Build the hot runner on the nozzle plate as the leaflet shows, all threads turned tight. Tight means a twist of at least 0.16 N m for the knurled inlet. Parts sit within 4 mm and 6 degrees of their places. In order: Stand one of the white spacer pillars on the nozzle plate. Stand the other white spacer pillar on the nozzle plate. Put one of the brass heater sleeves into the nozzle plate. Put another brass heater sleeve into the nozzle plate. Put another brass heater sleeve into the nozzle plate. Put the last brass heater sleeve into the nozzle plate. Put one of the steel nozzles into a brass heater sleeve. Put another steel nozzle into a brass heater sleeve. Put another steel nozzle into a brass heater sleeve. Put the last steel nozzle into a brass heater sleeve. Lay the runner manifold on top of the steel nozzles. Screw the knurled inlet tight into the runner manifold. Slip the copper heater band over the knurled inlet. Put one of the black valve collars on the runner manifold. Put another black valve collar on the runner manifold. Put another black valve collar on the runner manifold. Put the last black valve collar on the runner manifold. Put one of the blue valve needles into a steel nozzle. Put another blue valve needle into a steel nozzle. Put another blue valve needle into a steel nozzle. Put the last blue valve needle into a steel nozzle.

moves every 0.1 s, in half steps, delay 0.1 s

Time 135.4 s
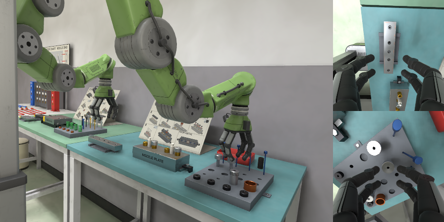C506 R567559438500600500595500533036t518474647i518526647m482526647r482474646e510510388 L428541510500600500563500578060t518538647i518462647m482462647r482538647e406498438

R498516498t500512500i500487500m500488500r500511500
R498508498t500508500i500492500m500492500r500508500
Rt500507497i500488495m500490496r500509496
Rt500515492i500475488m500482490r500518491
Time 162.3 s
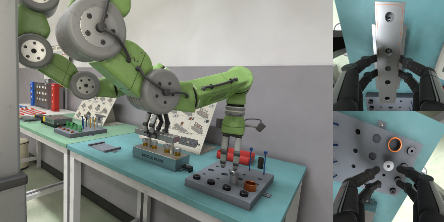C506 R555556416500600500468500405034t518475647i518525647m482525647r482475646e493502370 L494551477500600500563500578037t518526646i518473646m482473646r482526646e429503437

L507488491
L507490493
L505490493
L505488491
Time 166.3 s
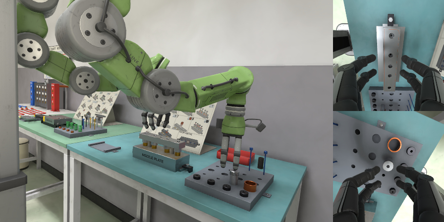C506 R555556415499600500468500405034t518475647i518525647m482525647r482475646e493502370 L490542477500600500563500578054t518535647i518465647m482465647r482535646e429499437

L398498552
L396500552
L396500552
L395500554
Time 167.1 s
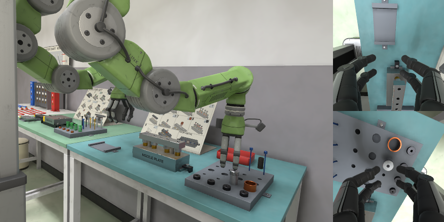C506 R555556415500600500468500405034t518475647i518525647m482525647r482475646e493502370 L447541500501600500563500578054t518535647i518465647m482465647r482535646e410499436

L406500547
L430498535
L457498520
L480498509
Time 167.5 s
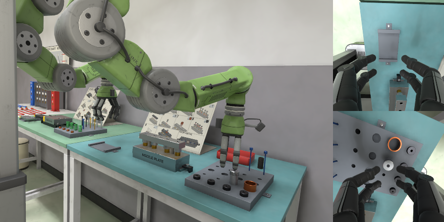C506 R555556416500600500468500405034t518475647i518525647m482525647r482475646e493502370 L430541509501600500563500578054t518535647i518465647m482465647r482535646e406498438

hold
hold
hold
L498500498
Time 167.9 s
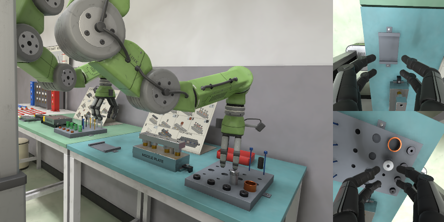C506 R555556415500600500468500405034t518475647i518525647m482525647r482475646e493502370 L429541510500600500563500578054t518535647i518465647m482465647r482535646e406498439

hold
L498500498
L498500498
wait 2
R498506498
R498514498
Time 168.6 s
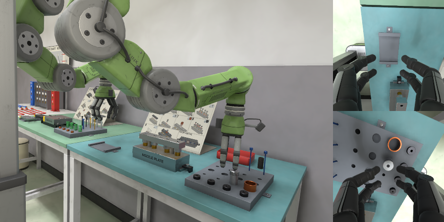C506 R555556416500600500468500405034t518475647i518525647m482525647r482475646e493502370 L429542510500600500563500578054t518535647i518465647m482465647r482535646e406498439

R498522500
R498528500500500498500t500503500i500497500m500497500r500503500
R500526498t500509500i500491500m500492500r500508500
R498520498t500512500i500487500m500488500r500512500
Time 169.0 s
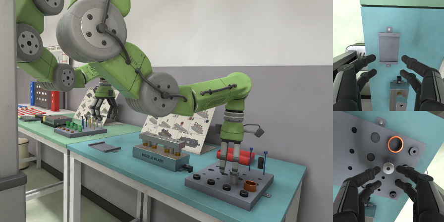C506 R555562416500600500468500405030t518477647i518523647m482524647r482476646e493504370 L429542510500600500563500578054t518535647i518465647m482465647r482535646e406498439

R498508498500500500500t500503500i500497500m500497500r500503500
Rt500508496i500487494m500490496r500509496
Rt500516492i500474487m500481490r500519490
Rt500522489i500468483m500474486r500526486
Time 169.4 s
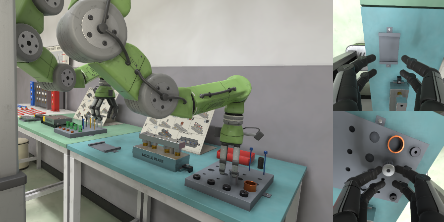C506 R555563416500600500468500405023t518481647i518520647m482512645r482487644e493505369 L429542510500600500563500578054t518535647i518465647m482465647r482535646e406498439

Rm500482490r500518490
Rt500524489i500467483m500483491r500517491
Rr500517492
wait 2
R500482498
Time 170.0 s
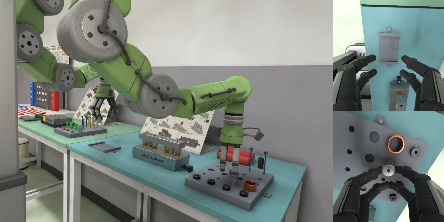C506 R555563416500600500468500405021t518482646i518519646m482505641r482495641e493505369 L429542510500600500563500578054t518535647i518465647m482465647r482535646e406498439

R498460500500498500500
R486432510500490500500
R471412522500480500500
R451404544500464500500
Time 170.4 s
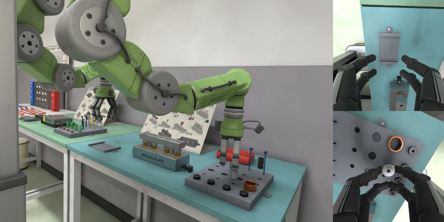C506 R554556416500600500470500404021t518482646i518519646m482506641r482495642e493502370 L429542510500600500563500578054t518535647i518465647m482465647r482535646e406498438

R433412561500450500500
R419440571498440500500
R415468575498436502500
R417488575500436502500
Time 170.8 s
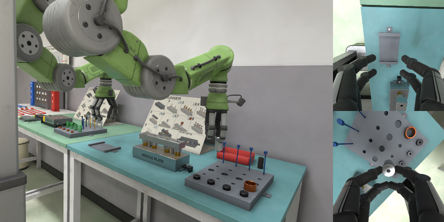C506 R541539428501600500504500400021t518482646i518519646m482506641r482495642e490495372 L429542510500600500563500578054t518535647i518465647m482465647r482535646e406498439

R417496575502436502500
R417498575502436502500
R417498575502436500500
R417498575502438500500
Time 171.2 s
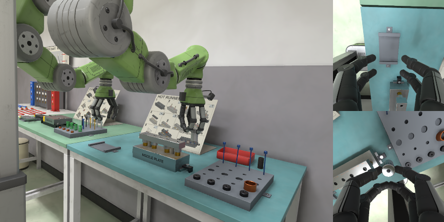C506 R523538445500600499549499413021t518482646i518519646m482506641r482495642e488492378 L429542510500600500563500578054t518535647i518465647m482465647r482535646e406498439

R417498573500438500500
R419498571502438500500
R424498568502442502500
R442504552502456502500
